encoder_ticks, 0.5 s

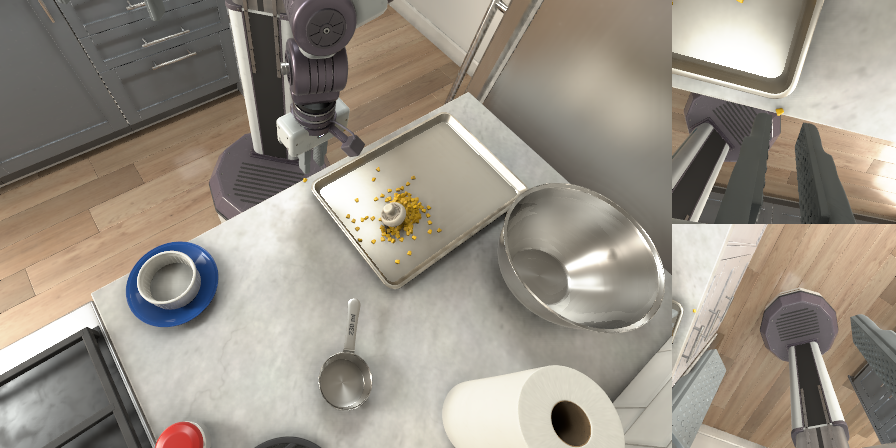R joints 131 6 -103 88 -83 41 170, 476 -10 1265, 0 0 -100, 0 -100 0, 104. L joints 103 41 -117 110 -70 3 23, 472 245 994, 0 0 -100, 72 -70 0, 20. Torso joints 822. Camera 875 312 1557, -46 0 -89, -16 98 8
3539,2111,872,3051,1102,2513,3984,104,3220,2516,722,3299,1254,2086,2309,20,822

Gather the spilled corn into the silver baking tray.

3539,2111,873,3052,1102,2513,3985,104,3124,2487,690,3279,1324,1995,2314,17,822
